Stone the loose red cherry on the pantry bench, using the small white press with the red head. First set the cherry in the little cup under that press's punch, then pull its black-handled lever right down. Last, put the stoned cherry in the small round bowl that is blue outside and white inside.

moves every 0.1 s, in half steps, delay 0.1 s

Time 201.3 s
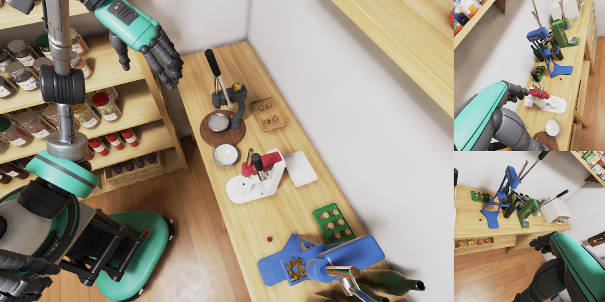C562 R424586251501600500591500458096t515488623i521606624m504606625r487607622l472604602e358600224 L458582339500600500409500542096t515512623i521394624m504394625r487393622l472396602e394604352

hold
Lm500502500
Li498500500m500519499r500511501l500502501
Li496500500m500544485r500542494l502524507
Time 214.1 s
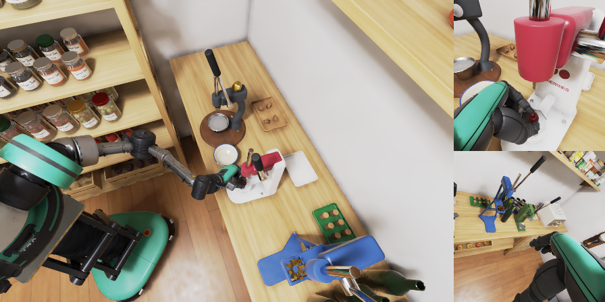C562 R424569251501600500591499458096t515488623i521606624m504606625r487607622l472604602e356584227 L517706321557581486474501403005t516468625i515439625m507456566r490458559l478459554e417687354

L498510500t500496499
Lt499495498i500506498m500500501r500500501
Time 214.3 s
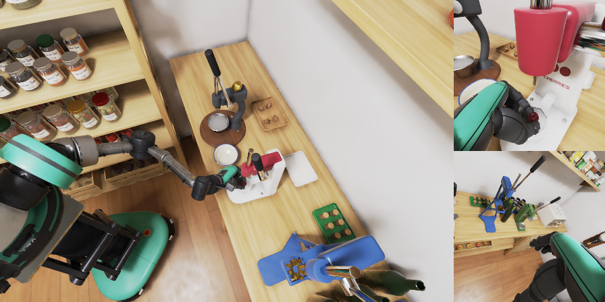C562 R423568251501600500591499458096t515488623i521606624m504606625r487607622l472604602e356584227 L517707321558581486474501403005t517467624i516439625m507456565r490458558l479459553e417688354

Lt499493498i501507498m499500500r499500500
Lt499492497i501508497m500500499r500500499l500500499
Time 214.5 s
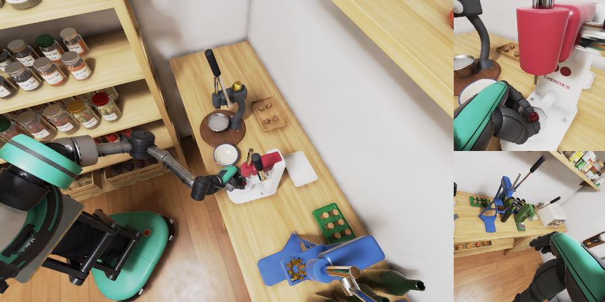C562 R423568251501600500591499458096t515488623i521606624m504606625r487607622l472604602e356584227 L517707321558580486474502403006t517468624i516439625m507456566r490458558l479459553e417688354

Lt499493498i500506498
L500506500t500498500i500502500m501500500r501500500l501500500
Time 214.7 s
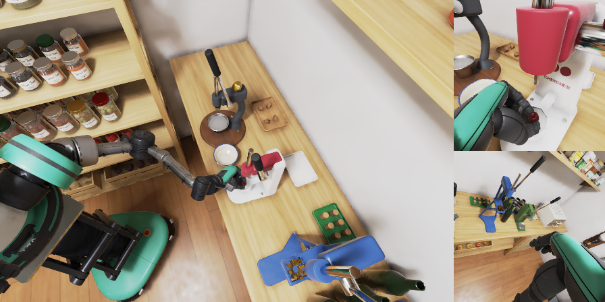C562 R424569251501600500591499458096t515488623i521606624m504606625r487607622l472604602e356584227 L517707321558580486474502403006t517468624i516439625m506456565r490458558l479459553e416688354

L500502500t500501500i500499500m500500501r500500501l500500501
Lt500502500i500498500
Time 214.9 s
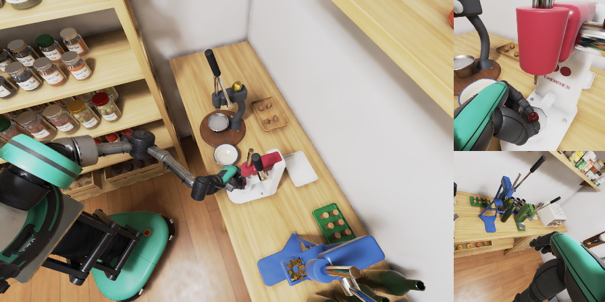C562 R423569251501600500591499458096t515488623i521606624m504606625r487607622l472604602e356584227 L517707321558580486474502403006t517468624i516439625m507456565r490458557l479459552e417688354

L500502500t500502500i500497500
Lt499503500i499497500
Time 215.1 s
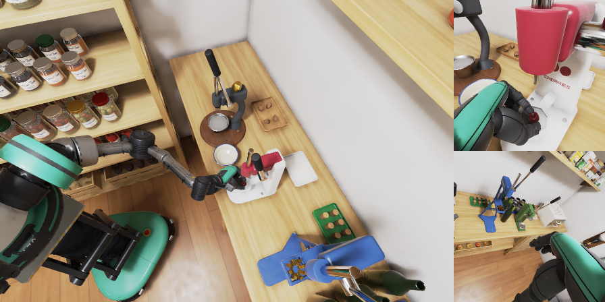C562 R424569251501600500591499458096t515488623i521606624m504606625r487607622l472604602e356584227 L517707321557581486474502403008t518469624i516438625m507456565r490458558l478459553e417688354

L500500500t499506500i499493500m500500501r500500501l501500501
L498490502500502500500t498513500i499486500m500499503r500502503l500500502
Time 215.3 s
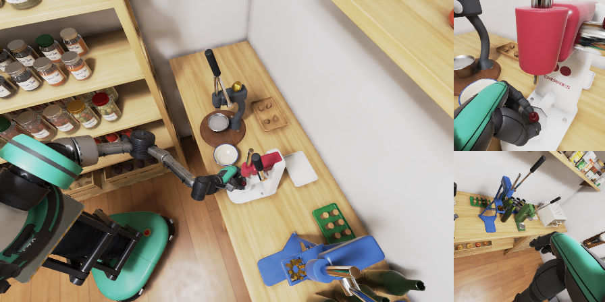C562 R424569251501600500591499458096t515488623i521606624m504606625r487607622l472604602e356584227 L517707321557581486474501403009t518470624i516437625m507456566r490458558l478459553e417688354

L495476503500506500500t497518500i499481500m500499504r500502504l501503503
L490456510501514496500t497518500m500501506r500502504l501502503e491478537
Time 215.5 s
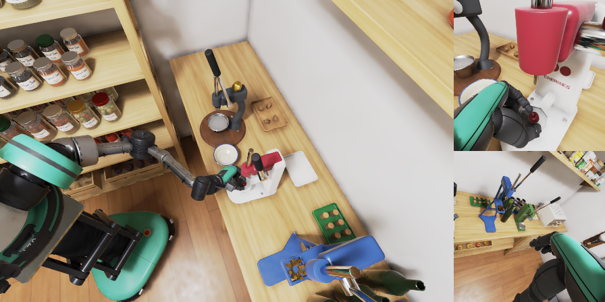C562 R424569251501600500591499458096t515488623i521606624m504606625r487607622l472604602e356584227 L516707321557581486474501404016t517474624i515431625m507456567r490458560l479459554e416687354

L482440517501522494500t498510500i500493500m500501505r500501503l500501504e481466557
L475430526503528493500t500499500i500502500m500501504r500500502e470456572
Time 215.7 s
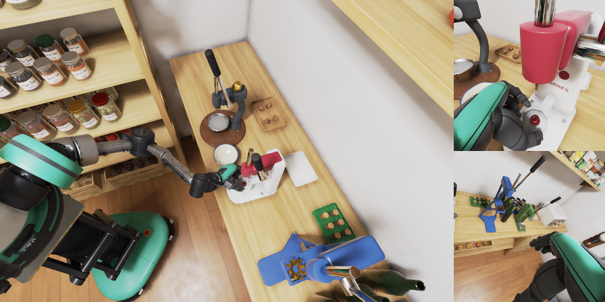C562 R424569251501600500591499458096t515488623i521606624m504606625r487607622l472604602e356584227 L516703321557580483470502405035t515487624i515419625m507455570r490460562l479461556e416686357

L474424528504532491500r500500502l500500502e463446576
L476418528504536491500t500495500
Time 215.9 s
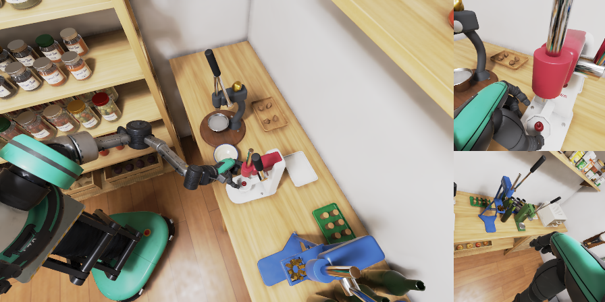C562 R424569251501600500591499458096t515488623i521606624m504606625r487607622l472604602e356584227 L513696324558579479461504408037t515490624i515418625m507456573r490460564l478461558e413681364

L479414526506536491500i500502500r500500502
L481408523508536489500t500499500
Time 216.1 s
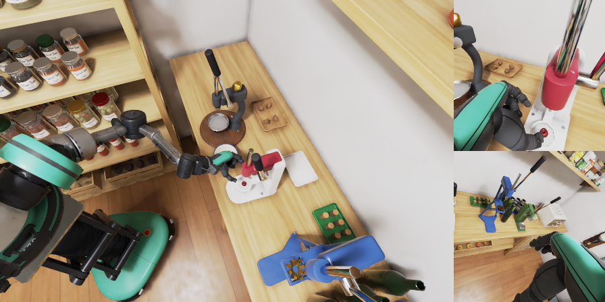C562 R424569251501600500591499458096t515488623i521606624m504606625r487607622l472604602e356584227 L510685327557577471447508415032t515486624i515421625m507456574r490460565l479461559e406671376

L486404520508536489500
L490398520506534489500
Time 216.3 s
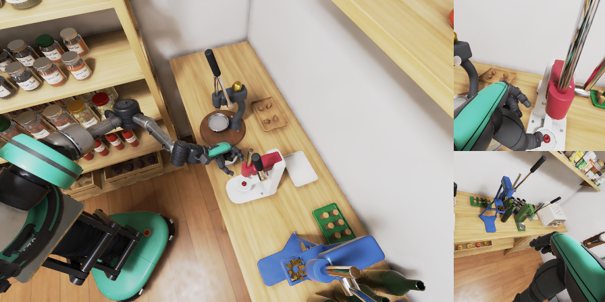C562 R424569251501600500591499458096t515488623i521606624m504606625r487607622l472604602e356584227 L509678329557576468440511421031t515485624i515422625m507456574r490460566l479461559e404668379

L496394522507532487500
L501394515507532485500
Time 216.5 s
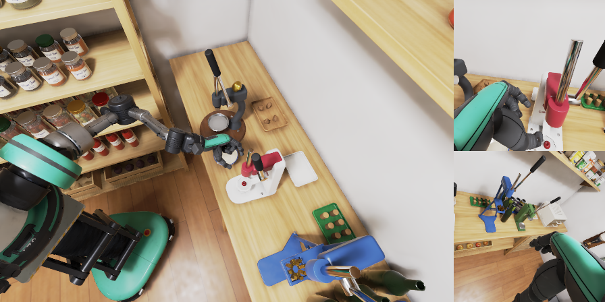C562 R424569251501600500591499458096t515488623i521606624m504606625r487607622l472604602e356584227 L508668331555575463431515429031t515485624i515422625m507456574r490460566l479461559e401667381

L507396505505534485500
L513402496505534485500
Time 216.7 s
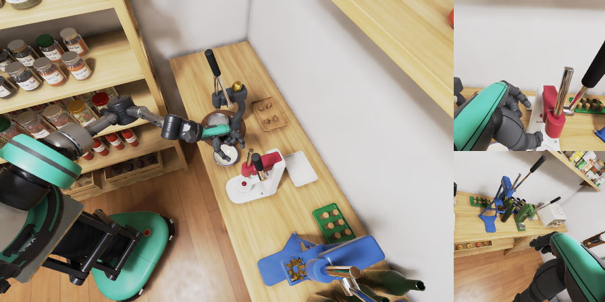C562 R424569251501600500591499458096t515488623i521606624m504606625r487607622l472604602e356584227 L508657332554573458424521438031t515485624i515422625m507456574r490460566l479461559e401667381

L517408487503534484500
L519418473503534484500
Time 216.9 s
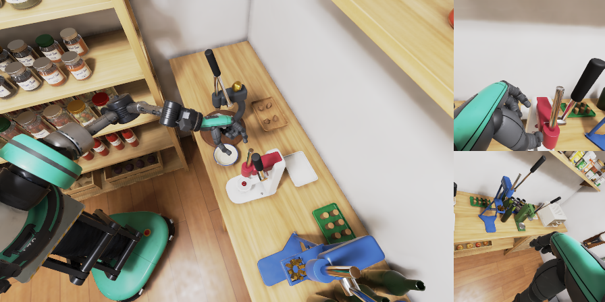C562 R424569251501600500591499458096t515488623i521606624m504606625r487607622l472604602e356584227 L509647332552571453418526448031t515485624i515422625m507456574r490460566l479461559e402664381

L519426463503534484500
L522434451505534487500
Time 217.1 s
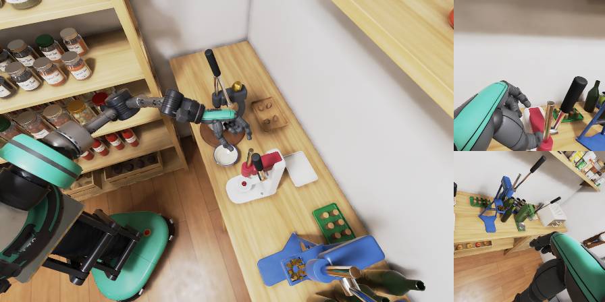C562 R424569251501600500591499458096t515488623i521606624m504606625r487607622l472604602e356584227 L511636328549569446413532462031t515485624i515422625m507456574r490460566l479461559e404654382

L523442445502532488500
L522454449502526490500e500384490
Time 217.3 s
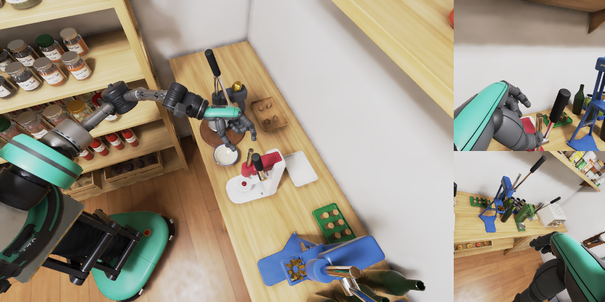C562 R424569251501600500591499458096t515488623i521606624m504606625r487607622l472604602e356584227 L513631324546568443411536471031t515485624i515422625m507456574r490460566l479461559e404648383

L519470455502520492500e505422483
L513486466501514496500e507456485
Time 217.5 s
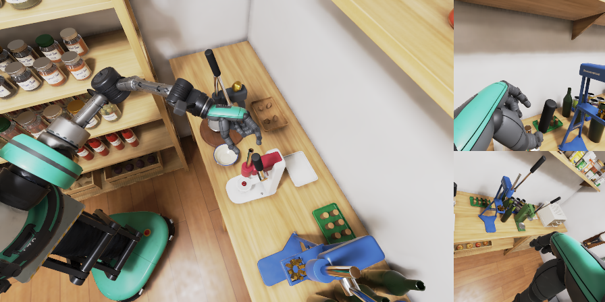C562 R424569251501600500591499458096t515488623i521606624m504606625r487607622l472604602e356584227 L515625317542567439410540482031t515485624i515422625m507456574r490460566l479461559e404631381

L507496483500506498500e506480491
L503502494e503494496
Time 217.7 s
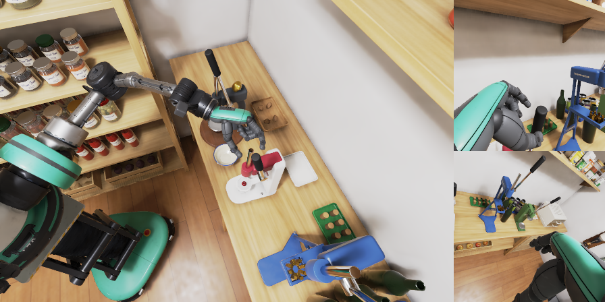C562 R424569251501600500591499458096t515488623i521606624m504606625r487607622l472604602e356584227 L516624315541566437410541485031t515485624i515422625m507456574r490460566l479461559e404629380

Le500498500
hold
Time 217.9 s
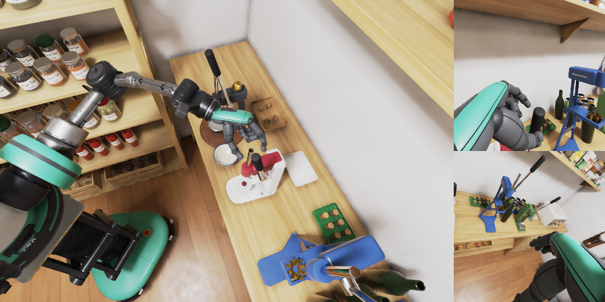C562 R424569251501600500591499458096t515488623i521606624m504606625r487607622l472604602e356584227 L517624314540566437410541486031t515485624i515422625m507456574r490460566l479461559e404628380

L500500500
Lt500498500i500503500
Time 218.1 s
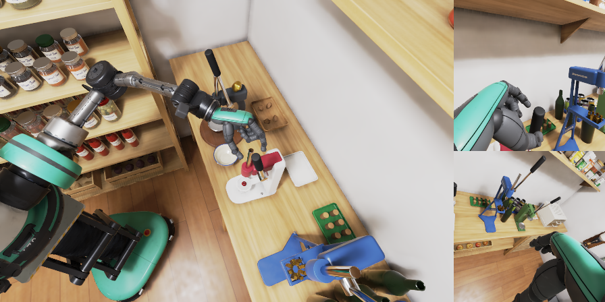C562 R424568251501600500591499458096t515488623i521606624m504606625r487607622l472604602e356583227 L517624314541566437410541486031t515485624i515422625m507456574r490460566l479461559e404628380

L507508495t500492500i500508500
L514516489t500488500i500511500
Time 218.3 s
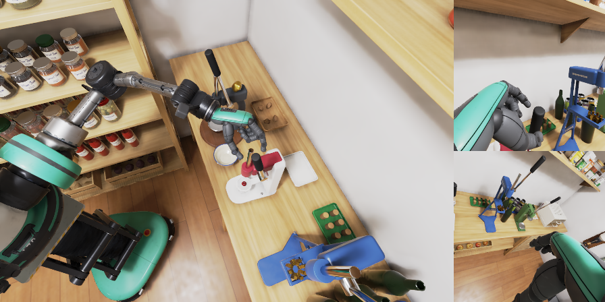C562 R424569251501600500591499458096t515488623i521606624m504606625r487607622l472604602e356583226 L517624314541566437410541486029t515484624i515423625m507456574r490460566l479461559e404628380

L518526479t500489500i500510500
L515528472t501493499i501507499r500499499
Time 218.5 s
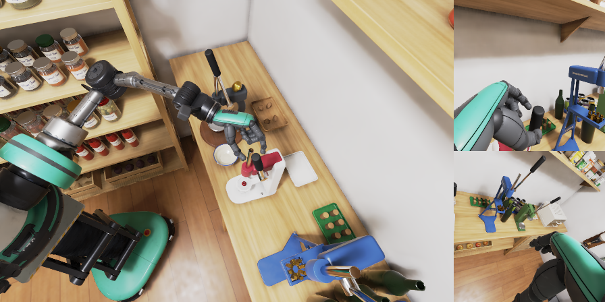C562 R424569251501600500591499458096t515488623i521606624m504606625r487607622l472604602e356583226 L518625313541566437410541486021t515479624i515429625m507456574r490460566l479461559e405627379

L505524476501500496500t500501500i500501500r500499500
L491518482503500493500t500499500i500503500
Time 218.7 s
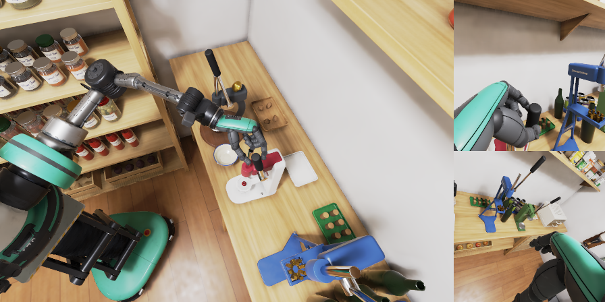C562 R424569251501600500591499458096t515488623i521606624m504606625r487607622l472604602e356583226 L520628310540566437410541486013t515473624i515433625m507456574r490460566l479461559e406625378

L468518486505500485500t501486496i502515496m500500498r500500498l500500499
L450524484508500477500t503473490i505529489m500500497r500500497l501500497
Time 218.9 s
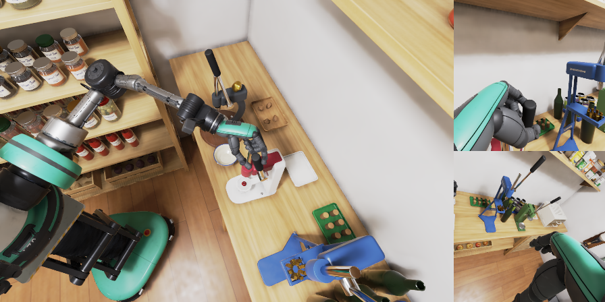C562 R424569251501600500591499458096t515488623i521606624m504606625r487607622l472604602e356583226 L520630308542566438411544486015t515474624i515432625m507456574r490459566l479461559e406625378

L435536475510502471500t503473489i505531487m500500497
L430542472511502465500t501483494i502522491m500500497r500500497l501499497e492692509
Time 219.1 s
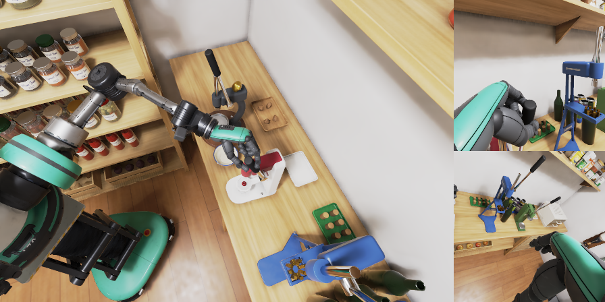C562 R424569251501600500591499458096t515488623i521606624m504606625r487607622l472604602e356583226 L515633306547564440415551487003t516465622i518437625m507456572r490459564l479461558e404633381

L431548479511500461500t499496499i497511496m500500497r500500497l501500498
R495498505500500500500 L434556483513500462500t498500501i498504499m500500497l500500498
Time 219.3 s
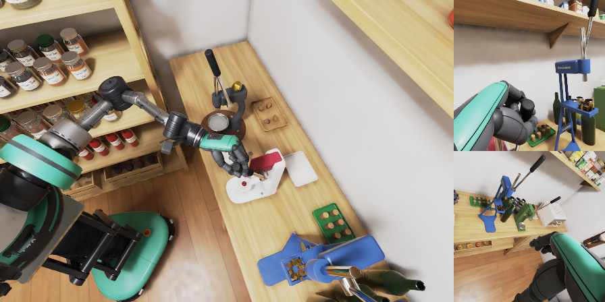C562 R424569250501600500591499458096t515488623i521606624m504606625r487607622l472604602e356583226 L509637303554561442421560491000t518460621i519443623m507456569r490460563l479461556e404652383

L441564487513498464500t499503501i498501500m500500497r500500497l500500498
R495498503 L447572490513498464500t499505501i498499500m500500497l500500498
